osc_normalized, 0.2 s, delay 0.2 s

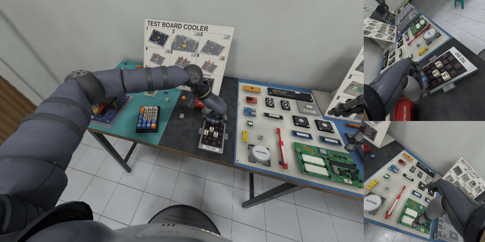R 400 -370 1038, 1 0 -100, 98 -17 1, 96, tips 15 -12 123, 21 106 124, 4 106 125, -13 107 122, -28 104 102. L 501 -60 873, 0 0 -100, 10 100 0, 5, tips 18 -33 106, 19 -60 108, 7 -44 64, -10 -41 58, -22 -41 52. Base. Camera 125 12 1335, 61 10 -78, 16 -99 0

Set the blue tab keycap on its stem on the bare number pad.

[0.000, 0.000, 0.000, 0.000, 0.000, 0.000, -1.00, 0.000, 0.000, 0.000, 0.000, 0.000, 0.000, 0.000, 0.000, 0.000, 0.000, 0.000, 0.000, 0.000, 0.000, 0.000, 0.000, 0.000, 0.000, 0.000, 0.000, 0.000, 0.89, 0.002, 0.018, 0.008, -0.005, -0.031, 0.012, 0.000, 0.000, 0.000, 0.001, 0.006, 0.000, 0.000, 0.000, 0.000, 0.000, 0.000, 0.000]
